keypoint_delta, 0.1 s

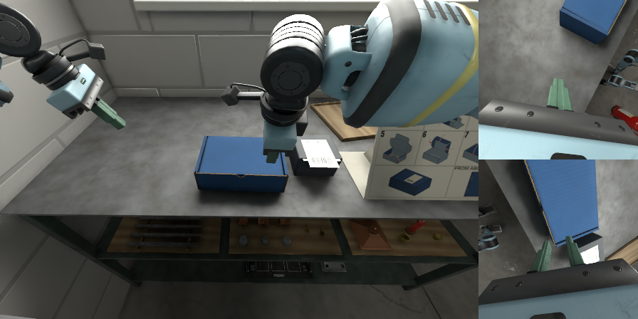R 70 270 303, 3 95 30, 9 -30 95, 30. L -295 254 386, 34 92 17, 21 10 -97, 0. Base. Head 6 44. Camera 428, 0 70 71, 100 0 0

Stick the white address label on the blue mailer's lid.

R500500499 L500500499 B492508444
